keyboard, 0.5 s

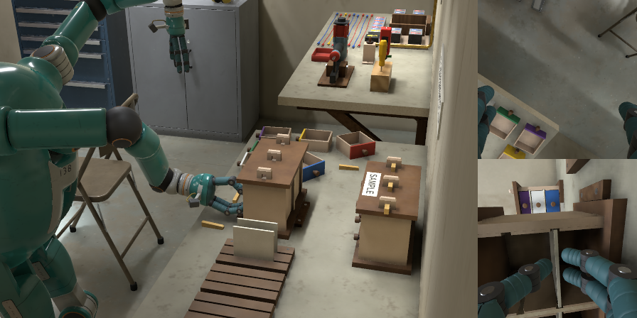R -2 820 1438, 95 13 -28, -12 99 4, 10, tips 0 -14 145, 12 13 146, -12 13 146. L -207 601 1940, 0 100 0, -31 0 95, 126, tips 0 75 145, 12 -74 147, -12 -74 147. Base. Camera 885, -1 44 90, 100 2 0

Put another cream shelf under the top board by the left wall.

R> a19 r3 w6 z2 thumb 0 -1 1 index 0 1 1 middle 0 0 1
